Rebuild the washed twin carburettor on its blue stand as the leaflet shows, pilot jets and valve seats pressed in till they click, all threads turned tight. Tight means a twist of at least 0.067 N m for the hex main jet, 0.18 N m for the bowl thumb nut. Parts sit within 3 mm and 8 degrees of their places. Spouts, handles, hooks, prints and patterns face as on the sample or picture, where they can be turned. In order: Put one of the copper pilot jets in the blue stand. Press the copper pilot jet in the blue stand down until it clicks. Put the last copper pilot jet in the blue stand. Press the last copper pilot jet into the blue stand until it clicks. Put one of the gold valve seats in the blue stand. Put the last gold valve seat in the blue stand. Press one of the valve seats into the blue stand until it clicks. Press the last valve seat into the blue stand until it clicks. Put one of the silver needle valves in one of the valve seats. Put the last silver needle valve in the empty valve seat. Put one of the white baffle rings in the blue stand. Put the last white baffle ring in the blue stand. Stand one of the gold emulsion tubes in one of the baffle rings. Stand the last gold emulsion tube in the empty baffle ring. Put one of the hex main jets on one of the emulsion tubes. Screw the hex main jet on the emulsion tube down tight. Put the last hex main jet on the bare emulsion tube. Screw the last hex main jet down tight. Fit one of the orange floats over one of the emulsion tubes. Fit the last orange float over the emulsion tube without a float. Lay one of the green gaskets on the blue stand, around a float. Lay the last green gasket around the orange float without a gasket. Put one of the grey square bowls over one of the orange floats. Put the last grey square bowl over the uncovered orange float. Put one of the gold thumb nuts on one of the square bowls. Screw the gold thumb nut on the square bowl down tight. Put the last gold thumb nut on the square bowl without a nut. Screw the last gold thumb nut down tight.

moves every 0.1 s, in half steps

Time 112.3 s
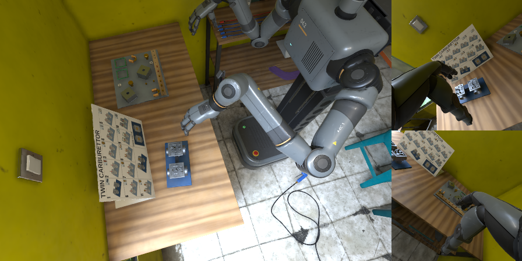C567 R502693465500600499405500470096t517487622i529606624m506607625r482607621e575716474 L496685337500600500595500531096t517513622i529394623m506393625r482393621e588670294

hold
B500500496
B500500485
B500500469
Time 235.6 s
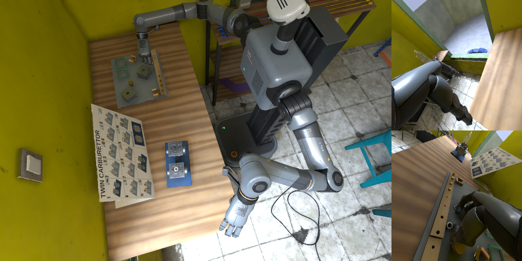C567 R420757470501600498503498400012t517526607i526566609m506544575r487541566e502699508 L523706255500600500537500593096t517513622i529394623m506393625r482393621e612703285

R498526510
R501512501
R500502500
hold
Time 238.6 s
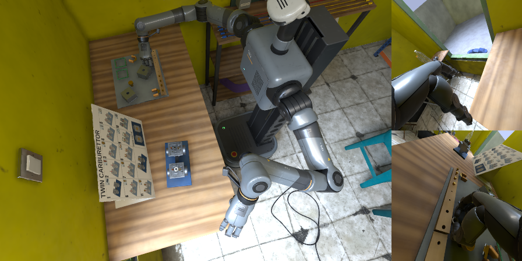C567 R420763471500600499504499400004t517530607i525558609m506544569r487541561e502701506 L524706255500600500537500593096t517513622i529394623m506393625r482393621e612703285

R500480500
R503464492
R506454478
R514456457500502500500
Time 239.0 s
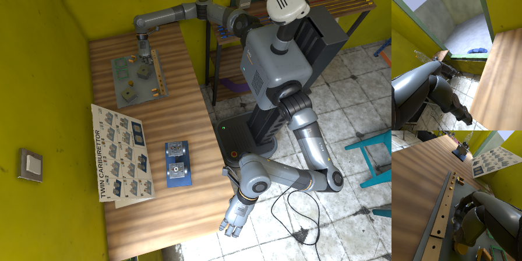C567 R421756469500600499504499400004t517530607i525558609m506544567r487542560e502699508 L523706255500600500537500593096t517513622i529394623m506393625r482393621e612703285

R522462436500504500500
R528470416499504499500
R530476406499506499500
R533480395500506500500e499492501
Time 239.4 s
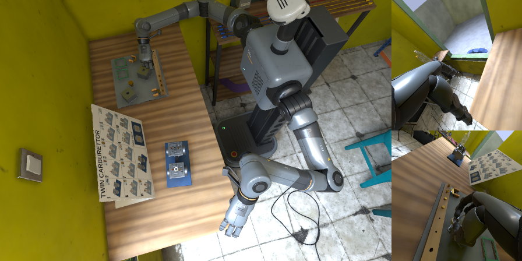C567 R427749452501600499501499400004t517530607i525558609m506544567r487542560e504697510 L523706255500600500537500593096t517513622i529394623m506393625r482393621e612703285

R536480389499506501500e494494497
R536480386499506501500e486502488
R536484386499506499500e482510481
R536484386499506499500i500496498r500500499e475512474
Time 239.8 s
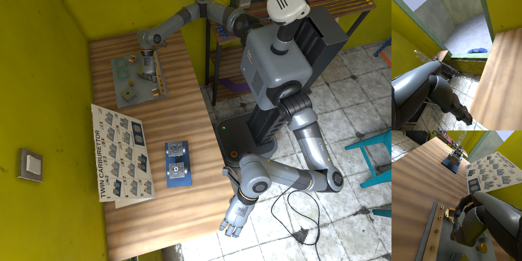C567 R435745427501600499496500400004t517530607i525558609m506544567r487542560e501697507 L524706255500600500537500593096t517513622i529394623m506393625r482393621e612703285

R537482385500506500500
R537482385499506501500
R537482385499506501500
R537482385500506500500
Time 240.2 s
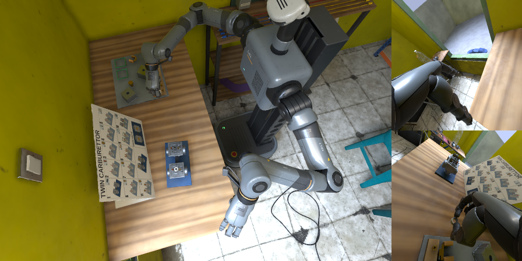C567 R443741402500600500491500400004t517530607i525557609m506544567r487542559e494700499 L523706255500600500537500593096t517513622i529394623m506393625r482393621e612703285

R536482384500506500500
R536482386497506500500
R537482388497506500500
R537482385500506500500
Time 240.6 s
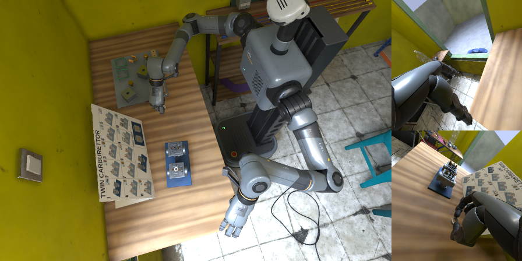C567 R451737377501600499487500401004t517530607i525557609m506544567r487542559e486704483 L523706255500600500537500593096t517513622i529394623m506393625r482393621e612703285

R537482385500506500500e469498411
R536482386499506501500
R536482386499506501500
R534484391499506501500
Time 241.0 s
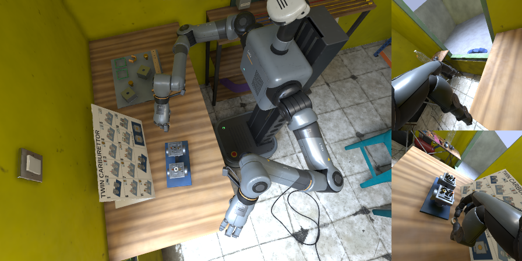C567 R459733351501600500482500402004t517530607i525557609m506544567r487542559e480703462 L523706255500600500537500593096t517513622i529394623m506393625r482393621e612703285

R531486399499506501500
R530494409499506501500
R526504420499506501500
R517514443
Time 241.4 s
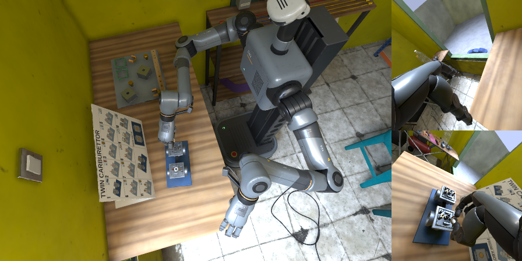C567 R466732331500600500478500402004t517530607i525557609m506544567r487542559e480702443 L524706255500600500537500593096t517513622i529394623m506393625r482393621e612703285

R507524472
R502524493
R499514501
hold
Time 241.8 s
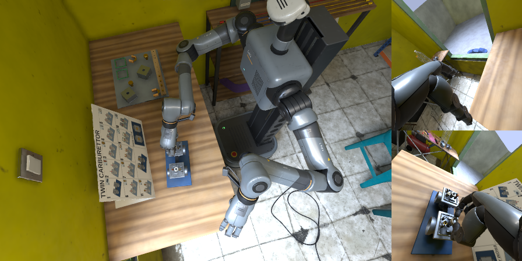C567 R467736327500600500478500403004t517530607i525557609m506544567r487542559e481703440 L523706255500600500537500593096t517513622i529394623m506393625r482393621e612703285

hold
hold
hold
hold
R501502501
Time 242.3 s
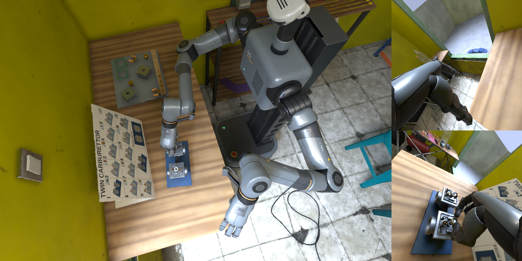C567 R467736327500600499478499403004t517530607i525557609m506544567r487542559e481704440 L523706255500600500537500593096t517513622i529394623m506393625r482393621e612703285

R500506500500500497500
R499508501
R499508501
R499508501
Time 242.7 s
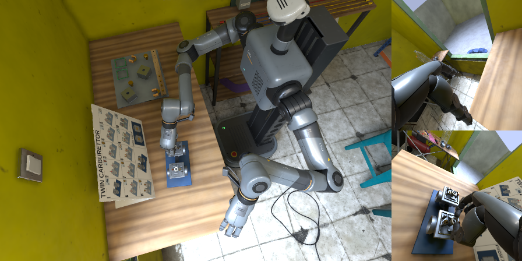C567 R467737327501600499478500403004t517530607i525557609m506544567r487542559e481704440 L523706255500600500537500593096t517513622i529394623m506393625r482393621e612703285

R500508500
R501510501
R501510501
R500508500
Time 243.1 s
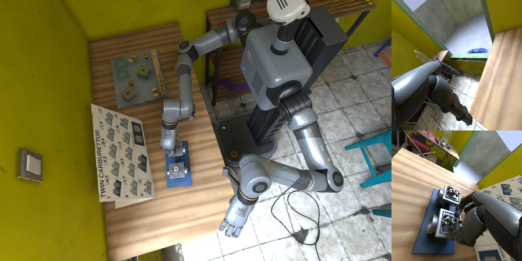C567 R467739327501600499478500403004t517530607i525557609m506544567r487542559e482705440 L523706255500600500537500593096t517513622i529394623m506393625r482393621e612703285

hold
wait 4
Rt501502499i500498499
Rt501500500i500499500
Rt500499500i500501500
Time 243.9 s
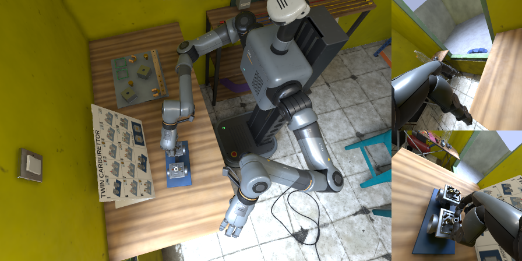C567 R467740327501600499478500403004t517530608i525557609m506544567r487542559e482705440 L523706255500600500537500593096t517513622i529394623m506393625r482393621e612703285

Rt499498500i500502500
Rt499497500i500503500
Rt500496500i501508500m500500503r500499503
Rt501498500m500500505r500499505
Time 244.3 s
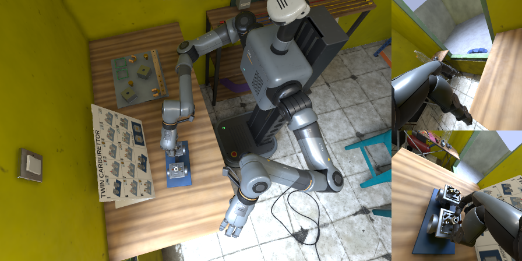C567 R467740327501600499478500403009t517527607i525561609m506544568r487541560e482705440 L523706255500600500537500593096t517513622i529394623m506393625r482393621e612703285

Rm500500506r500499505
Rt500501500r500500504
Rr500500503
Rm500500501
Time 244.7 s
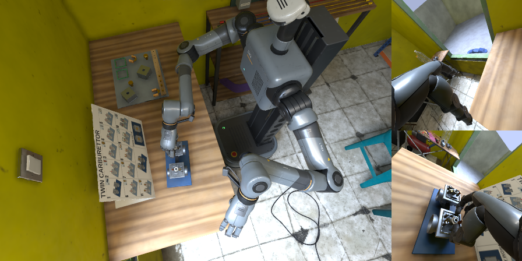C567 R467740327501600499478500403012t517526607i526566609m506544574r487541566e482705440 L523706255500600500537500593096t517513622i529394623m506393625r482393621e612703285

hold
R501492501m500500501
R500478503
R495472521500502500500e491484520
R486480552
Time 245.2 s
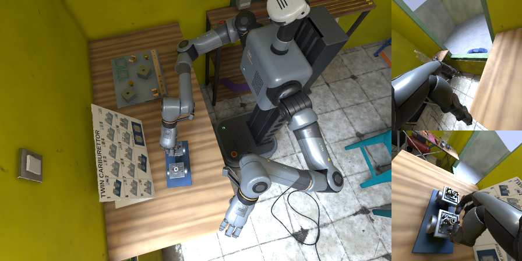C567 R467736329501600499477500403012t517526607i526566609m506544575r487541567e481704442 L524706255500600500537500593096t517513622i529394623m506393625r482393621e612703285

R478492579500504500500
R476504594500506500500
R473510605500506500500
R471516612501506499500
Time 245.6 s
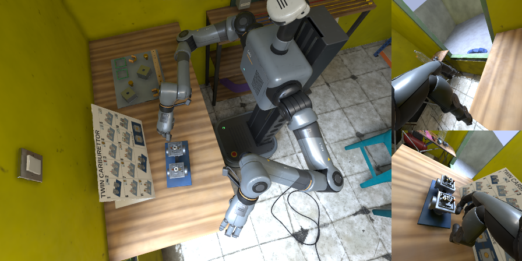C567 R461736348500600499473499404012t517526607i526566609m506544575r487541567e481706461 L523706255500600500538500593096t517513622i529394623m506393625r482393621e612703285

R470520617501506499500
R469522619501506499500
R469520619500508500500
R469520619500508500500
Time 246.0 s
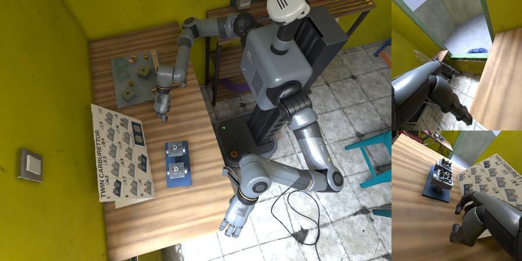C567 R454741374500600498468499405012t517526607i526566609m506544575r487541567e487706484 L523706255500600500538500593096t517513622i529394623m506393625r482393621e612703285

R468520618501506499500e542474592
R468520618503506500500
R471520612503506500500
R474522604500506500500
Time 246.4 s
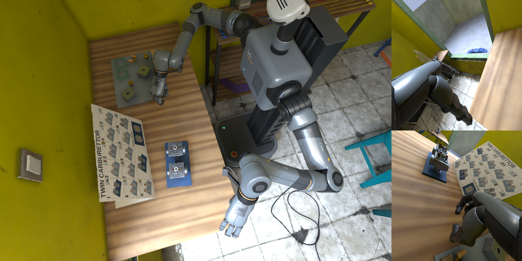C567 R448745400500600499463499407012t517526607i526566609m506544575r487541567e498700503 L523706255500600501538500593096t517513622i529394623m506393625r482393621e612703285

R473524594500506500500
R476526583500506500500
R483530560
R491534531
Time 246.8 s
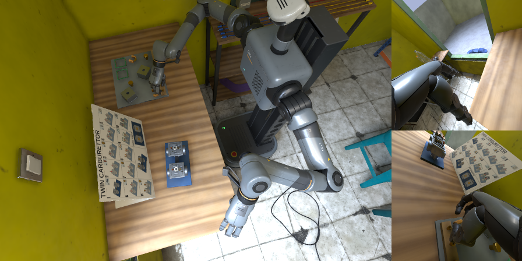C567 R443751417500600498460499408012t517526607i526566609m506544575r487541567e506696512 L523706255500600500538500593096t517513622i529394623m506393625r482393621e612703285

R497526508
R500512503
hold
R500500500
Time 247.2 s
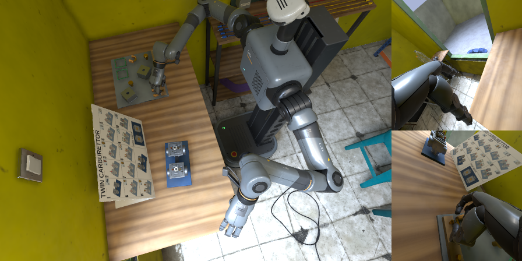C567 R442755419500600499460499408012t517526607i526566609m506544575r487541567e506697512 L523706255500600500537500593096t517513622i529394623m506393625r482393621e612703285

hold
hold
hold
R503506500
R504514499t501503499i500497499m500500498r500500498
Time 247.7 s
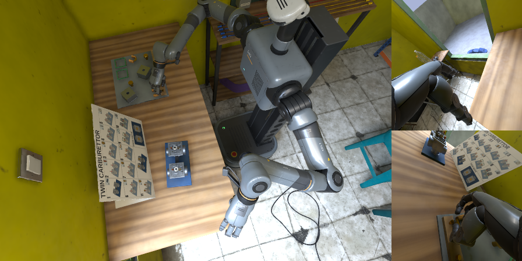C567 R442755419500600499460499408012t517526607i526566609m506544575r487541567e506697512 L523706255500600500537500593096t517513622i529394623m506393625r482393621e612703285

R504516499t500502500i500498500m500501500r500499500
R500514500i500499500m500501500
R500508500t500502500i500498500m500500498r500500498
R500504500t500499500i500500501m500500501r500501500
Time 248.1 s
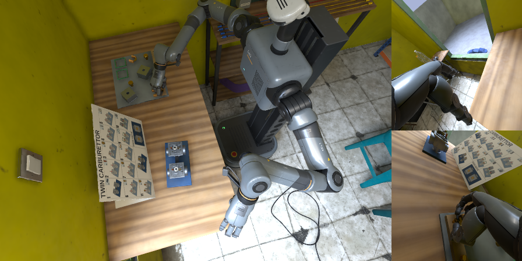C567 R443758419500600499460499408009t517529607i526564608m506544574r487540566e507699511 L523706255500600500537500593096t517513622i529394623m506393625r482393621e612703285

Rt501501499i500498499m500499500r500501500
Rt500501500i500500501m500500502r500500502
Rt500501500i500498499m500499500r500500501
Rt500502500i500497499m500500497r500500498
Rt500500501i500501500m500501500r500500501
Ri500502501m500500501r500500501
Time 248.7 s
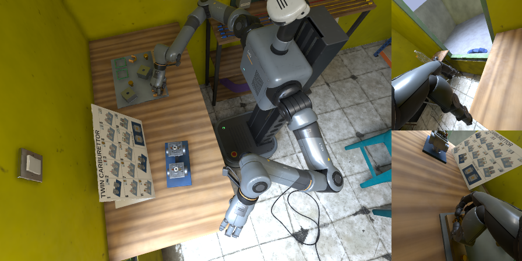C567 R443758419500600499460499408006t518530608i525562608m506544574r487540566e507699511 L523706255500600500537500593096t517513622i529394623m506393625r482393621e612703285

Rt500501500i500498501m500500502
Rt500504500i500495500
Rt500505500
Ri500495500
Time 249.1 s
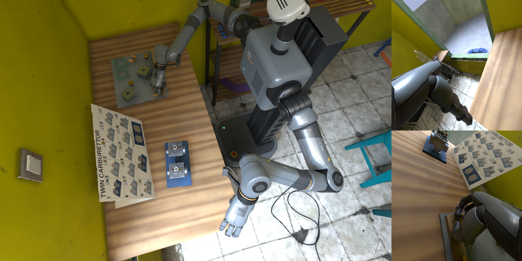C567 R443758419500600499460499408001t518534608i525558609m506544575r487541567e507699511 L523706255500600500537500593096t517513622i529394623m506393625r482393621e612703285

Rt500503500i500495500
Rt500502500i500495500
Rt500499499i500499499
Rt500501498i500499498m500500498r500500497
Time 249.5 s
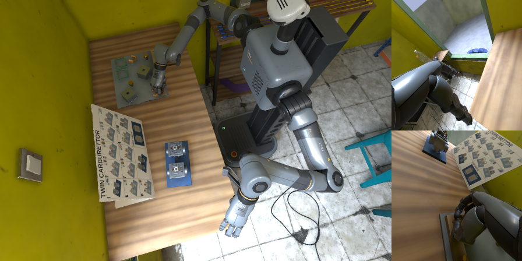C567 R443758419500600499460499408000t517534608i525555609m506544575r487541567e507699511 L524706255500600500537500593096t517513622i529394623m506393625r482393621e612703285

Rm500500497
R500500500t501504499i500497499m500500497r500500497
Rt501503500m500500497r500500497
Rm500500497r500500497
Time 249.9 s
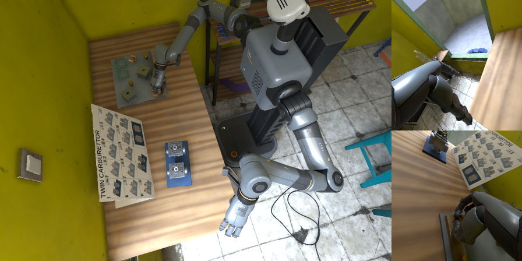C567 R443758419500600499460499408000t517535607i525555609m506544571r487541563e507699511 L524706255500600500537500593096t517513622i529394623m506393625r482393621e612703285

Rm500500497
R500498500r500501498
R500486500
R500472497
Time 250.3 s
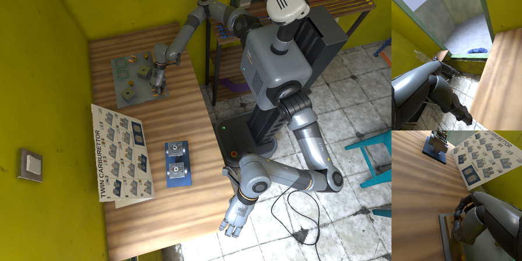C567 R443757419500600499460499408000t517535608i525555609m506544569r487541560e507698512 L523706255500600500537500593096t517513622i529394623m506393625r482393621e612703285

R502460484
R502454470
R502456446500498500500
R504464425500496500500
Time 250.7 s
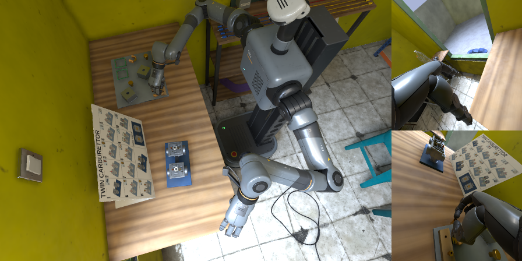C567 R443747410500600499461499408000t517535608i525555609m506544568r487542560e503697509 L524706255500600500537500593096t517513622i529394623m506393625r482393621e612703285

R504472408501496499500
R506474398500496500500e447520432
R506476390500494500500e446516422
R508478386500494500500e448516412
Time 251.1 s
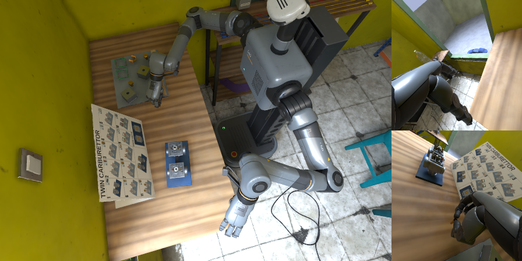C567 R444742390501600500464500407000t517535608i525555609m506544568r487542560e492702494 L523706255500600500537500593096t517513622i529394623m506393625r482393621e612703285

R508478380499496501500e452512405
R506478381499496501500
R511476383499494501500
R516476383499494501500
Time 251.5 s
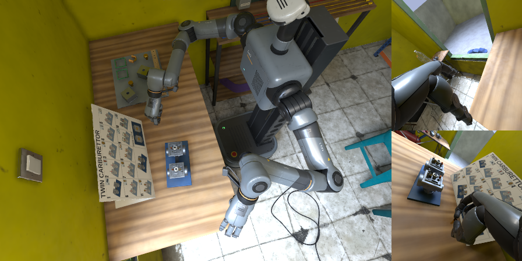C567 R447736361501600500469500405000t517535608i525555609m506544568r487542560e482703472 L523706255500600500537500593096t517513622i529394623m506393625r482393621e612703285

R521478385499496501500
R525478386500496500500
R533478386500494500500
R539478389499494501500
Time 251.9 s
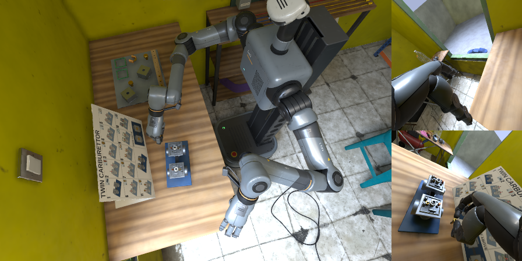C567 R453732336501600500473501404000t517535608i525555609m506544568r487542560e479701449 L523706255500600500537500593096t517513622i529394623m506393625r482393621e612703285

R546478394499496501500
R548478397497496500500e514470410
R548484402497496500500e521472414
R548486408499496501500
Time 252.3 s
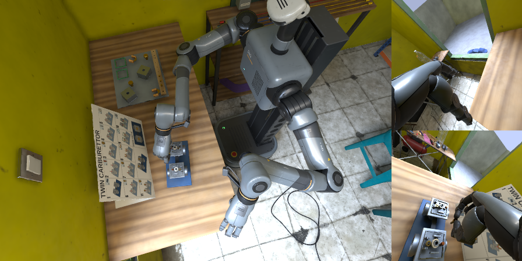C567 R464728313501600500476501403000t517535608i525555609m506544568r487542560e482695428 L523706255500600500537500593096t517513622i529394623m506393625r482393621e612703285

R543496421499496501500
R535506435
R520520460497498500500
R506526486
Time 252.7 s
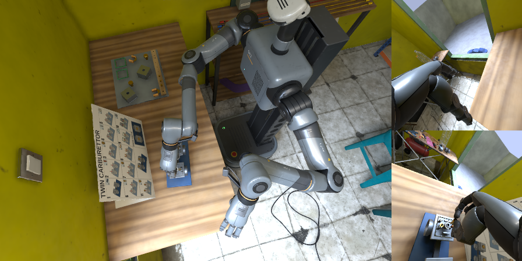C567 R471730301501600500478500402000t517535608i525555609m506544568r487542560e489693414 L524707255500600500537500593096t517513622i529394623m506393625r482393621e612703285

R500518500
R499506501
R500500500
hold
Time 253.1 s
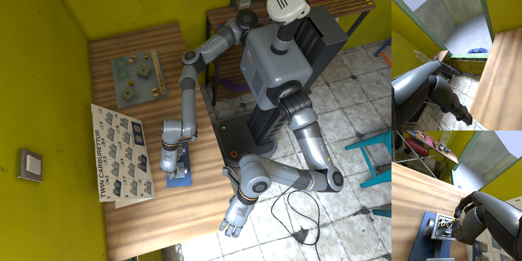C567 R471732301501600499478500402000t517535608i525555609m506544568r487542560e489694414 L523706255500600500538500593096t517513622i529394623m506393625r482393621e612703285

hold
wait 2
R499502501501500501500
R499506501504500502500
R500508500
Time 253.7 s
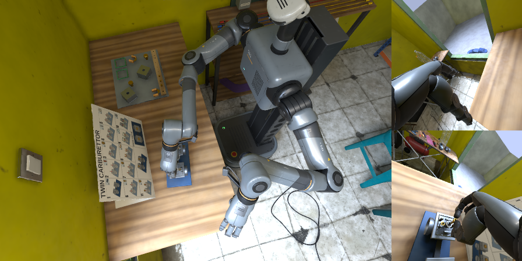C567 R470732302500600501478501402000t517535608i525555609m506544568r487542560e489694414 L523706255500600500537500593096t517513622i529394623m506393625r482393621e612703285

R500508500
R499508501
R500506503
R501508501
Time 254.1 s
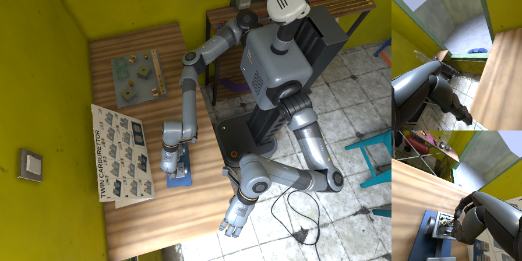C567 R470734302500600501478501402000t517535608i525555609m506544568r487542560e490695414 L523706255500600500537500593096t517513622i529394623m506393625r482393621e612703285

R500508500
R500510500
R500510500
R500510500
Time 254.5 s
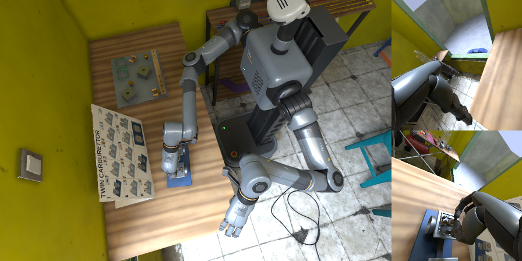C567 R471736301500600501478501402000t517535608i525555609m506544568r487542560e490696414 L523706255500600500537500593096t517513622i529394623m506393625r482393621e612703285

R500510500
hold
hold
hold
